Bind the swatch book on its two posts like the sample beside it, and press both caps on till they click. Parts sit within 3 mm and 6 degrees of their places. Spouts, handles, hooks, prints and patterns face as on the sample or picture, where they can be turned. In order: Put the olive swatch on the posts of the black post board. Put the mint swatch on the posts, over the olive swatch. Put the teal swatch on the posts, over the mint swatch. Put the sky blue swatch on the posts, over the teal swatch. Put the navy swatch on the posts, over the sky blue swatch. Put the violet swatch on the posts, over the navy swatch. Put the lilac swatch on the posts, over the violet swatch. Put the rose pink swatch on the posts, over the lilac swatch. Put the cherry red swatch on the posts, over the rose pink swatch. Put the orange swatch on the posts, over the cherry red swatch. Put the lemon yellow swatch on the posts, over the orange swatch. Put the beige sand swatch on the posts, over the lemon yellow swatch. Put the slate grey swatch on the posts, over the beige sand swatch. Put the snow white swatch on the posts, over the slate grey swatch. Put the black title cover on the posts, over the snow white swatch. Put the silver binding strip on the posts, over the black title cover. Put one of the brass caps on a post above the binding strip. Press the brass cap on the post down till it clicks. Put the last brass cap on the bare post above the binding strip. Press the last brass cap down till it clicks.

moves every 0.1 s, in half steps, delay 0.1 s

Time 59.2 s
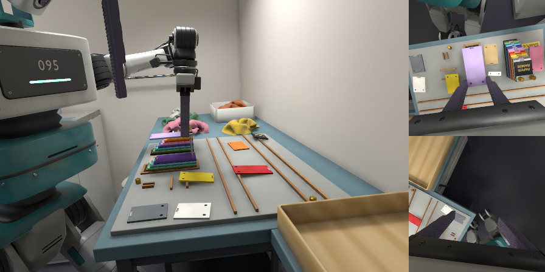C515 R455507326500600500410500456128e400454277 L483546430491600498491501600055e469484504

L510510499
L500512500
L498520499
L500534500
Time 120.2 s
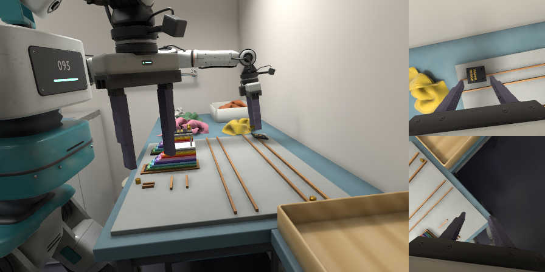C515 R474537351500600500427500431068e441468283 L548559492511599499504499400078e465489493

L500504500
L498522499
L497540501501500498500
L499538502
L499524502
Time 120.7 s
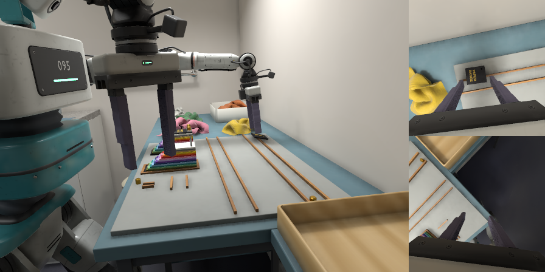C515 R474537351500600500428500431068e441468283 L547563492511599500504499400078e465491494

L500512500
L500508500
hold
hold
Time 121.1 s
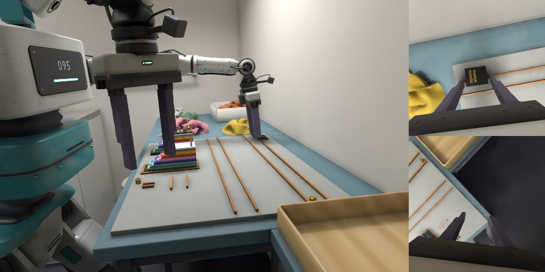C515 R474537351500600500428500431068e441468283 L547567493511599500504499400078e465493494

L501500498500500500478
hold
hold
hold
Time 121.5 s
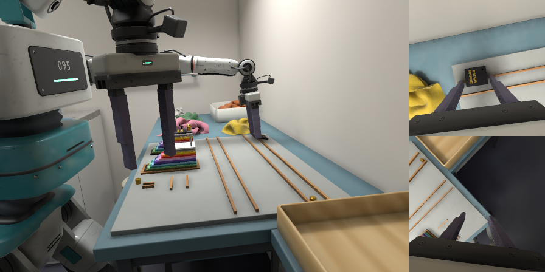C515 R474537351500600500428500431068e441468283 L547567492511599500504499400078e465493494

hold
hold
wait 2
L495474497500496500500
L488448490500490500500
